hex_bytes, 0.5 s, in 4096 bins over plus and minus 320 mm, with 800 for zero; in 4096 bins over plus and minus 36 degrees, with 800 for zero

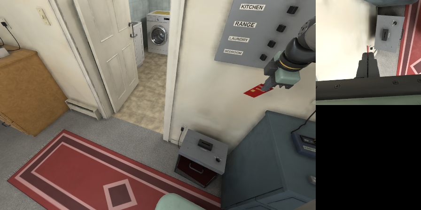R 413 295 391, 16 94 30, -30 33 -89, 0. Base. Head 25 45. Camera 1422, 0 71 71, 100 0 0

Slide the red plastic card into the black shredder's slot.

800800800800800800FF77F985D801800800
